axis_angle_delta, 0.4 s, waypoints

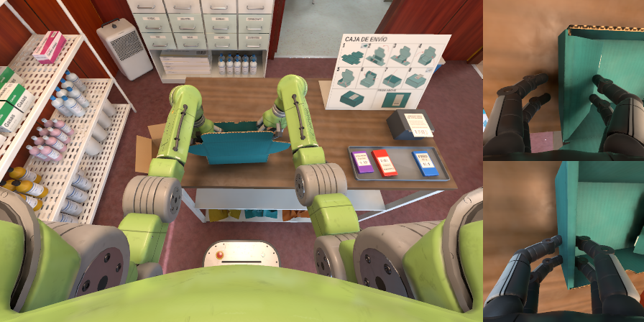R 568 -99 47, 0 22 -98, -4 98 21, 3, tips 18 -7 145, 18 12 146, -18 12 145, -18 -7 144. L 528 132 43, 1 -13 -99, 4 -99 13, 68, tips 18 52 146, 18 -32 147, -18 -29 147, -18 53 147. Base. Head 0 63. Camera 94 2 741, 46 0 -89, 0 -100 0

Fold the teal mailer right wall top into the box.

right position: -0.4 -0.2 -1.2; rotation: -0.30 0.92 -0.25 0.5; gripper: 0.0; thumb: 0.0 2.2 -1.2; index: 0.0 -3.5 -2.1; middle: 0.0 -3.3 -1.8; ring: 0.0 3.0 -1.9
left position: 0.1 0.0 -0.3; rotation: 0.96 0.27 0.02 2.0; gripper: 5.8; thumb: 0.0 -0.1 0.1; index: 0.0 1.0 0.0; middle: 0.0 0.8 0.0; ring: 0.0 -0.1 0.0
base: 0.0 0.0 0.0
